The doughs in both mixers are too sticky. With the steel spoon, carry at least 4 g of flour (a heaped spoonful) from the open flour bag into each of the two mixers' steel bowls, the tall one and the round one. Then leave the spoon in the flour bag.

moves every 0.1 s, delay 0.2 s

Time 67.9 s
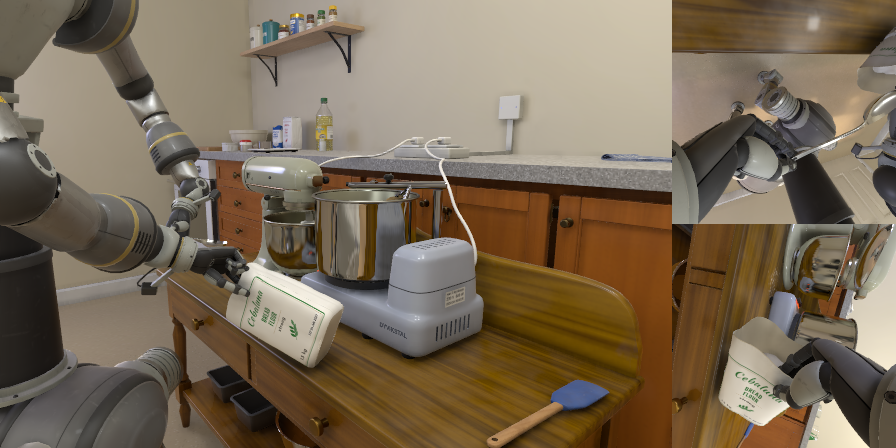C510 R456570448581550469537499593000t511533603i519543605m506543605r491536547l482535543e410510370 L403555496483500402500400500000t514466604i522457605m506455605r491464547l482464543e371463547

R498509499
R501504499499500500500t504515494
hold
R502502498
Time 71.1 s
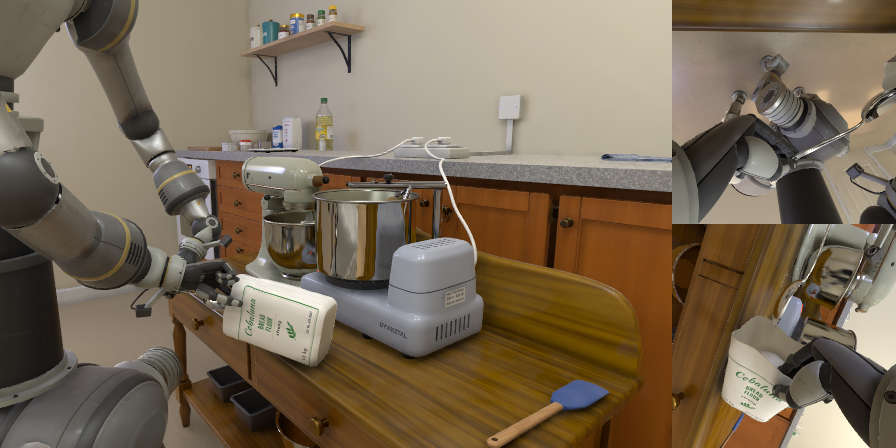C510 R454573449585542468536499593000t512533603i519543605m506544605r491535547l482535543e408511375 L410578479478497403519402499000t514466604i522457605m506456605r491464547l482464543e380490531

L532505487502500504500
L531505488502500504500
L527504488502500503500
L522504490501500502500
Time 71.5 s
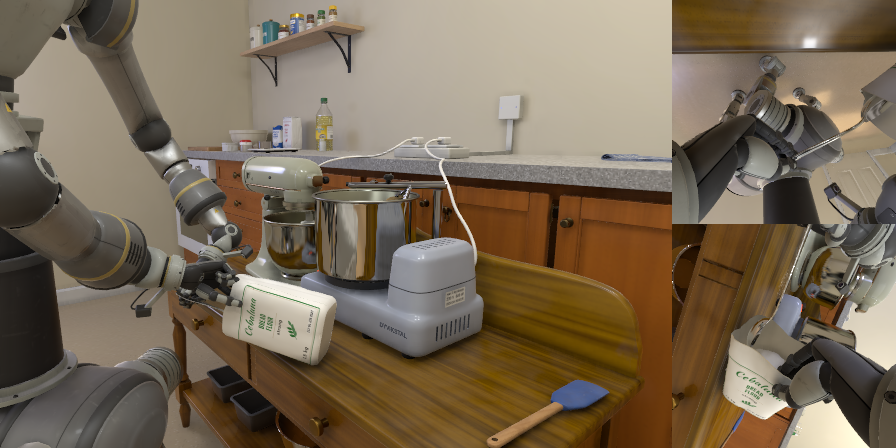C510 R454573449585542468536499593000t513533603i519544605m506544605r491535547l482535543e408511375 L423581473478498403526403496000t514466604i522457605m506456605r491464547l482464543e390496526

L518503492
L516503494
L514503494501500500500
L514503494
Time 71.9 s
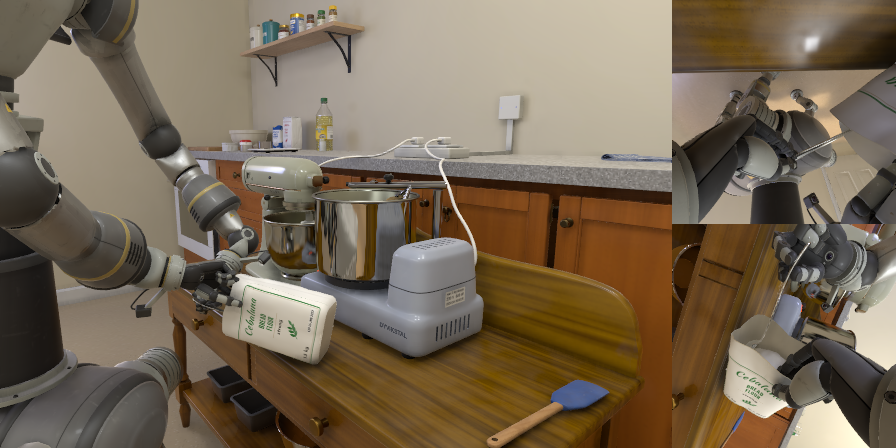C510 R454573449585542468536499593000t513533603i519544605m506544605r491535546l482535543e408511375 L432582470478499403528404495000t514466604i522457605m506456605r491464547l482464543e396500521

L515503494500500501500
L514503494
L514502494
L514503494
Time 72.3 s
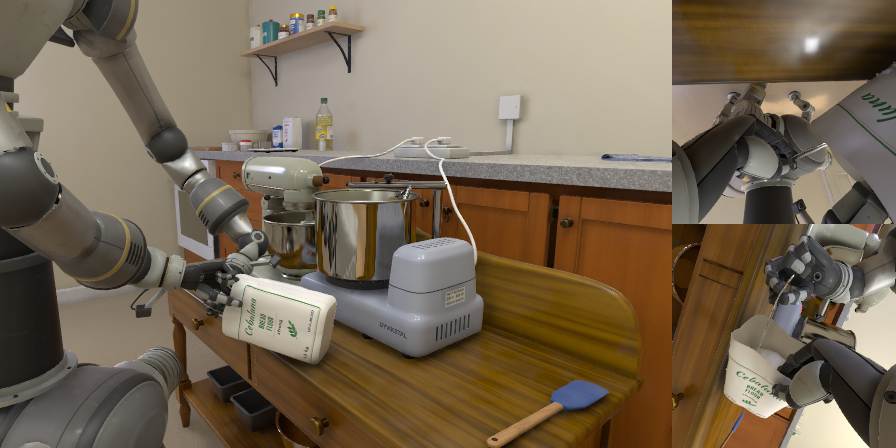C510 R454573449585542468536499593000t513533603i519544605m506544605r491535546l482535543e408511375 L438583467478499403529404495000t514466604i522457605m506455605r491464547l482464543e401502517

L514503494501500500500
L512502494
L510502496
L506502498500500501500
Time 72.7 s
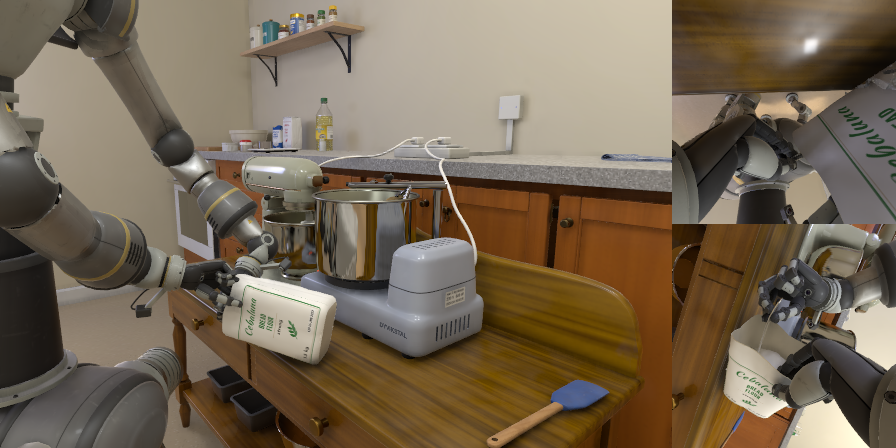C510 R454573449585542468536499593000t513533603i519544605m506544605r491535546l482535543e408511375 L443584465478500403529404494000t514465604i522457605m506455605r491464547l482464543e406503513

hold
hold
L500500500
Rm498490495
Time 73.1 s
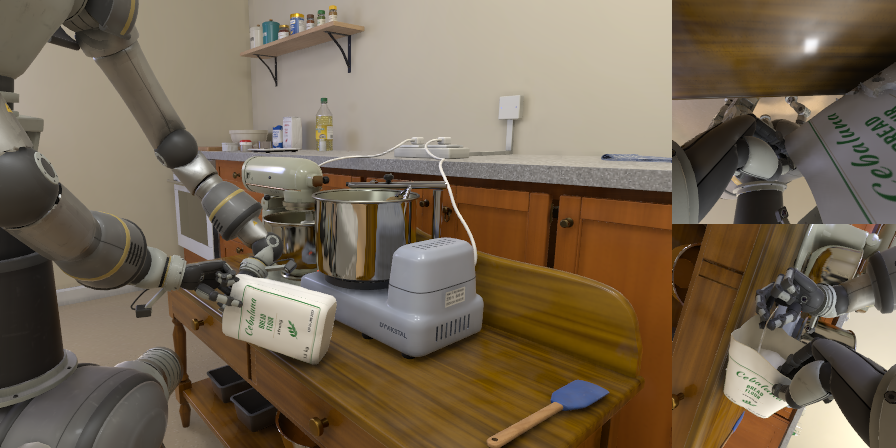C510 R454573449585542468536499593000t513533603i519544605m506544605r491535546l482535543e408511375 L445585464478499403530405494000t514465604i522457605m506455605r491464547l482464543e408504511

hold
hold
Ri499493497m500492495
hold
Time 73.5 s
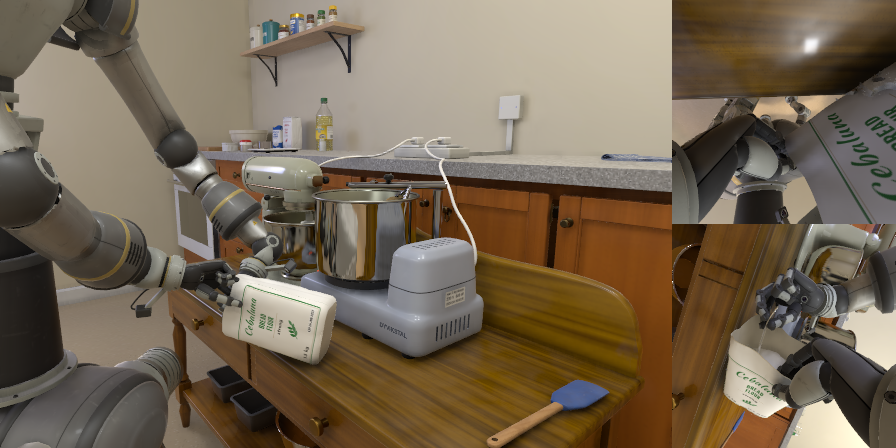C510 R454573449585542468536499593000t513533603i519543605m504544605r491535546l482535543e408511375 L445585464478499403530405494000t514465604i522457605m506455605r491464547l482464543e408504511

L498500501
L496500502499500499500
Rm498491495 L493500502
L491500503499500499500
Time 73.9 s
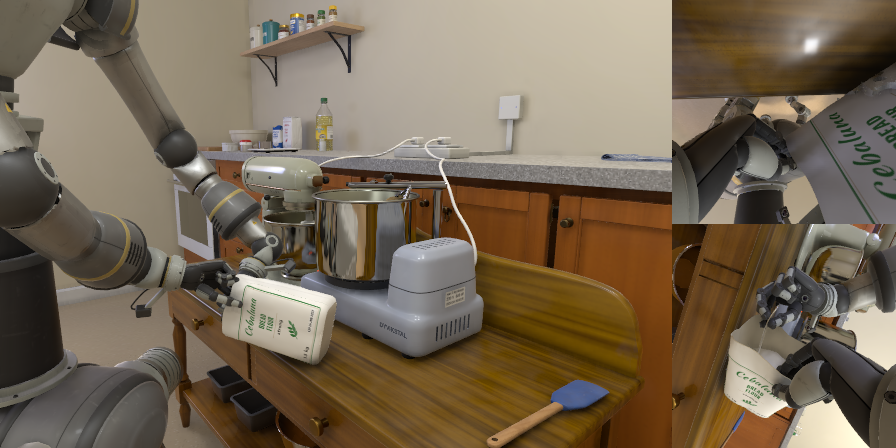C510 R454573449585542468536499593000t513533603i520543605m506544604r491535546l482535543e408511375 L444585465478499403529404494000t514465604i522457605m506455605r491464547l482464543e407504512

L490500504499500498500
Rm501492496 L489501504499500498500
L489500504499500498500
L489500505499500497500
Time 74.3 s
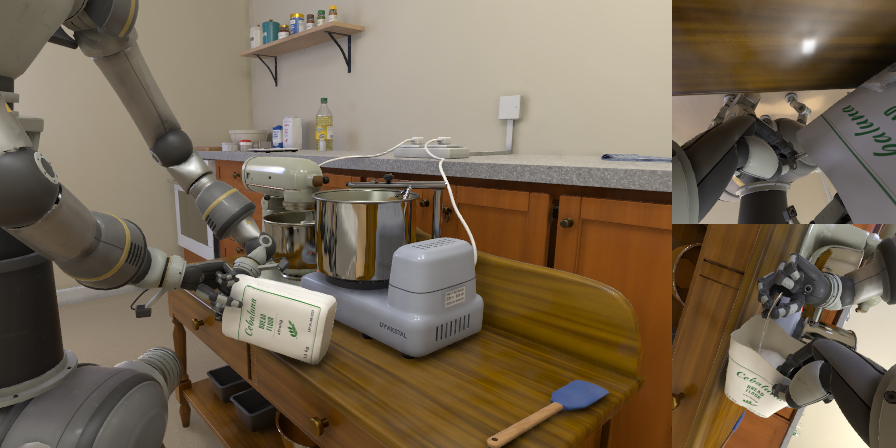C510 R454574449585542468536499593000t513533603i520543605m504544605r491535547l482535543e408511375 L440585466478498403527404496000t514465604i522457605m506455605r491464547l482464543e403503514

Rm499491495 L489500505499500496500
L489500505498500496500
L489499505498500495500
L487499505498500495500
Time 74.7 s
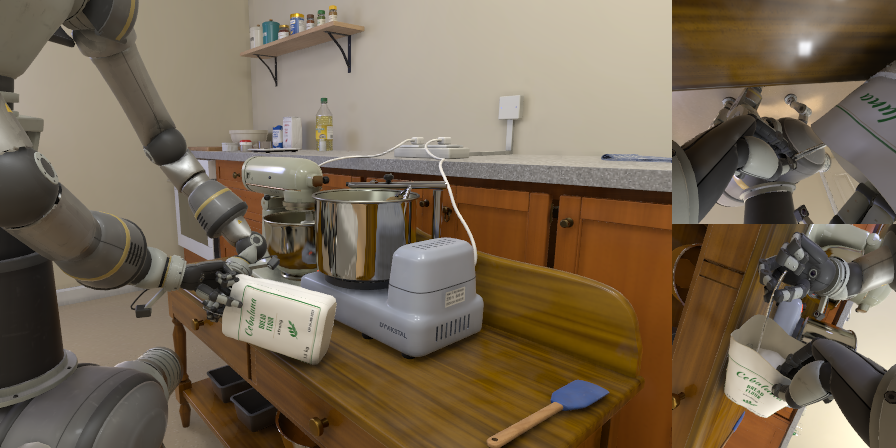C510 R454573449585542468536499593000t513533604i520543605m507544604r491535547l482535543e408511375 L435585468477497403522402498000t514466604i522457605m506455605r491464547l482464543e399502517

L485499506497500495500
L485500506497500495500
Rt507516494m497490495 L484500507498500495500
L482500508498500495500
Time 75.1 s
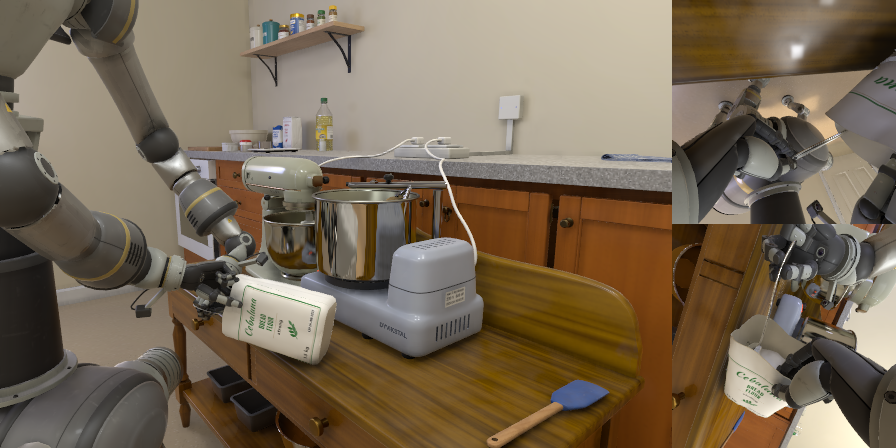C510 R454573449585542468536499593000t513533604i520543605m507544604r491535547l482535543e408511375 L429585471477496403514401501000t514466604i522457606m506456605r491464547l482464543e393501520

L479500509498500496500
Rm502493496 L478500509498500497500
Rt507516493m503494497r500501500 L477499510499500497500
L476500510
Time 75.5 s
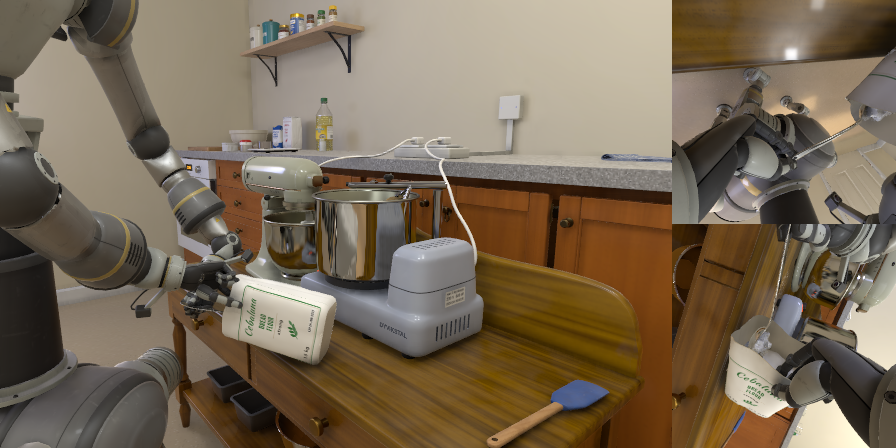C510 R454574449585542468536499593000t513533604i520543605m502544605r491535547l482535543e408511375 L420584474477494403508400504000t514466604i522457606m506456605r491464547l482464543e386499523

Rt506516493m500492495 L476500510499500498500
L478500508499500498500
L484500507499500498500
L490500505
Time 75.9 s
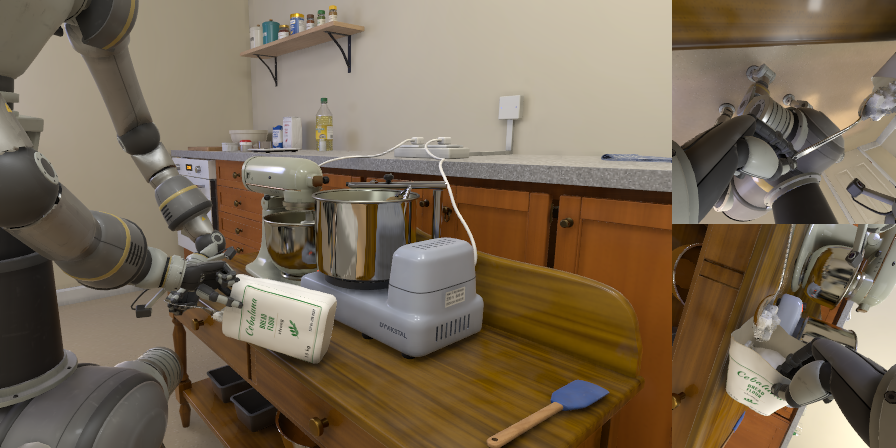C510 R454574449585542468536499593000t514534604i520544605m505544605r491536546l482535543e408511375 L410584478477494403505400505000t515466604i522457606m506456605r491464547l482464543e380496526

L495500502
hold
hold
hold
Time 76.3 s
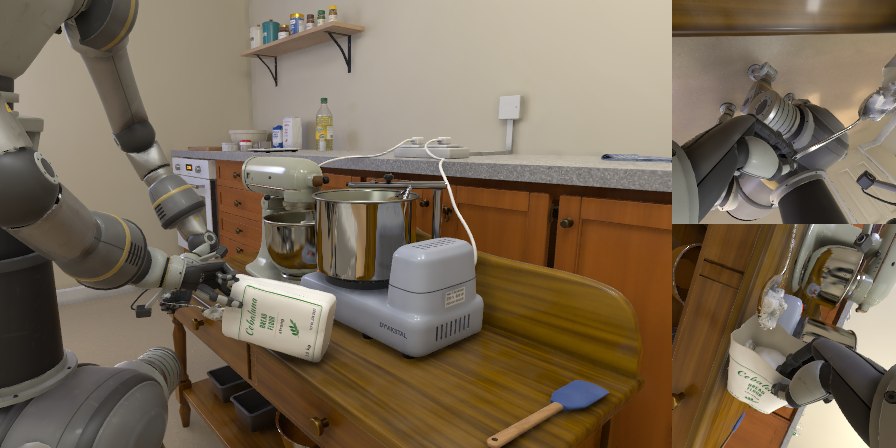C510 R454574449585542468536499593000t514534604i520544605m505544605r491536546l482535543e408511375 L407584480477494403504400505000t515466604i522457606m506456605r491464547l482464543e378495526

hold
L499498503500499499500
Rt505515494i497492497 L497494506499498498500
L493489510498497496500
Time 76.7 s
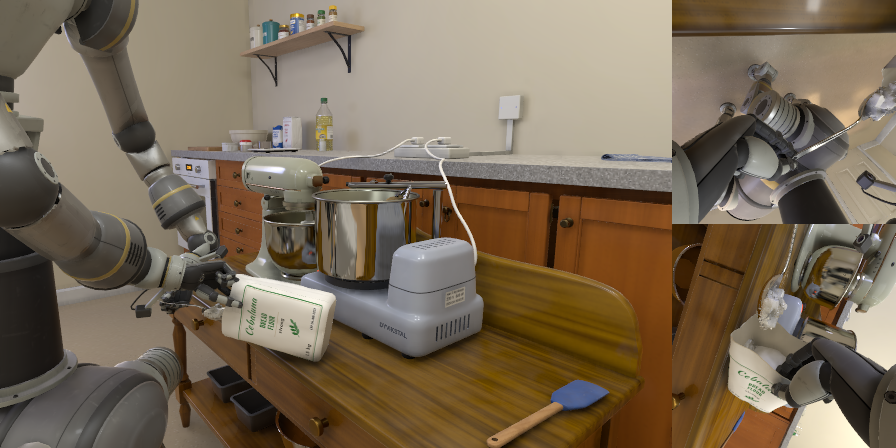C510 R454574449585542468536499593000t514534604i520544605m505544605r491536546l482535543e408511375 L407584480477494403504400505000t515466604i522457606m506456605r491464547l482464543e377495527

L493484512498496495500
L496479510498494495500
L501475508499492496500
L508470504499491497500
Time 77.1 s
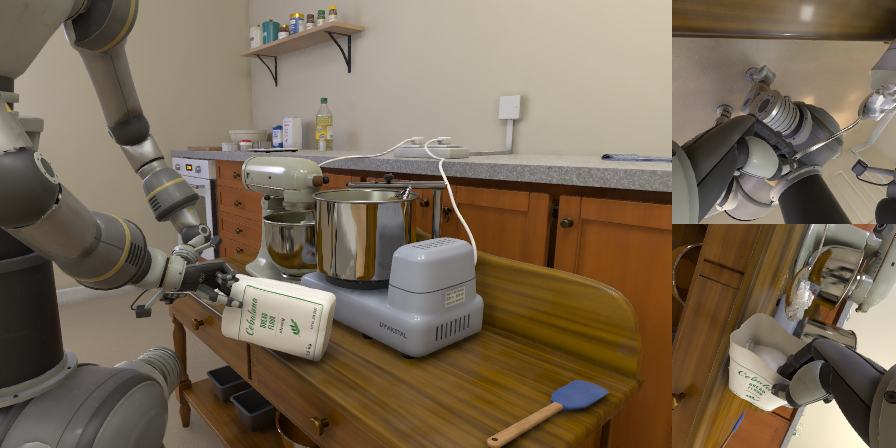C510 R454574449585542468536499593000t513533604i519544605m505544605r491536546l482535543e408511375 L405577485483493402497400508000t515466604i522457606m506456605r491464547l482464543e372489531

L514466500499490499500
L517465498499489499500
L517465498500489499500
L518465498500489499500
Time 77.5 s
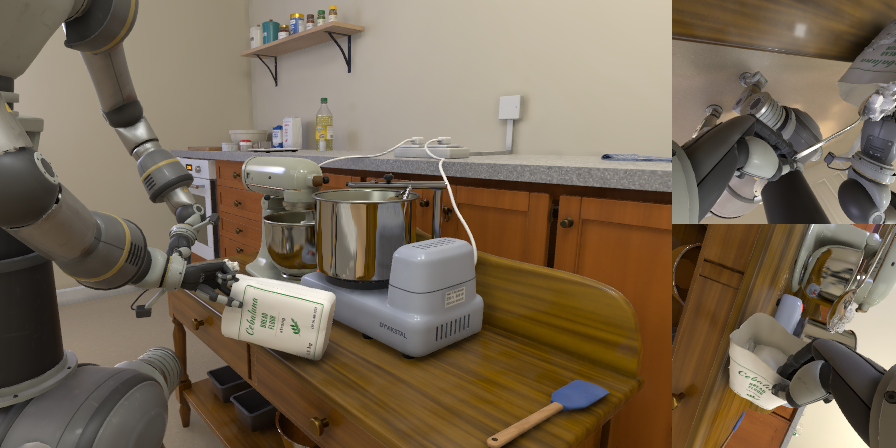C510 R454574449585542468536499593000t513533604i519544605m505545605r491536546l482535543e408511375 L411563485497493400493401508000t515466604i522457606m506456604r491464547l482464543e366478538

L519464498499489499500
L519464497499489499500t503478489i494516492m499504498
L520465497499490499500
L521465497499489499500
